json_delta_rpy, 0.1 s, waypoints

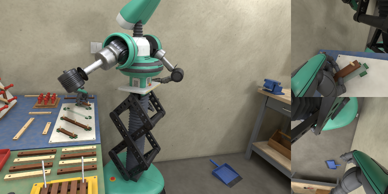R -55 -261 -18, -94 -18 -28, 29 -4 -95, 96, tips 15 -12 123, 21 106 124, 4 106 125, -13 107 122, -28 104 102. L 343 151 28, 0 -2 -100, 5 100 -2, 7, tips 18 -30 107, 18 -61 108, 7 -44 67, -10 -41 61, -22 -41 54. Base. Camera -528 1099 557, 36 -87 -34, -91 -41 9

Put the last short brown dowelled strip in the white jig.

{"right": {"position": {"x": 0.1, "y": -0.1, "z": 0.1}, "rotation": {"roll": -0.2, "pitch": -0.1, "yaw": -0.1}, "thumb": {"thumb_x": -0.1, "thumb_y": 0.0, "thumb_z": 0.0}, "index": {"index_x": 0.0, "index_y": -0.1, "index_z": 0.0}, "middle": {"middle_x": 0.0, "middle_y": -0.1, "middle_z": 0.0}, "ring": {"ring_x": 0.0, "ring_y": -0.1, "ring_z": 0.0}}, "left": {"position": {"x": -3.6, "y": 3.0, "z": -4.2}, "rotation": {"roll": 0.0, "pitch": 0.4, "yaw": -1.4}, "grip": 0.04, "thumb": {"thumb_x": -0.1, "thumb_y": -1.9, "thumb_z": -1.1}, "index": {"index_x": -0.2, "index_y": 3.5, "index_z": -1.3}, "middle": {"middle_x": 0.0, "middle_y": 0.0, "middle_z": -0.1}, "ring": {"ring_x": -0.1, "ring_y": 0.9, "ring_z": 0.3}, "little": {"little_x": 1.0, "little_y": 0.1, "little_z": 0.7}}, "base": {"forward": -0.1, "left": -0.2, "turn_left": 0.0}}
